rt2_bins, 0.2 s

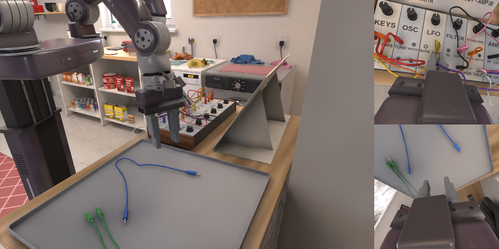R 518 -340 1019, 9 -9 -99, 76 65 1, 38. L 489 134 932, 61 -25 -75, -38 -92 0, 10. Base. Camera 655 -826 1286, -16 89 -42, 99 16 -3

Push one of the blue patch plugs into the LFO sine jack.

0 135 139 115 123 123 146 184 129 128 130 128 128 128 254 128 128 128
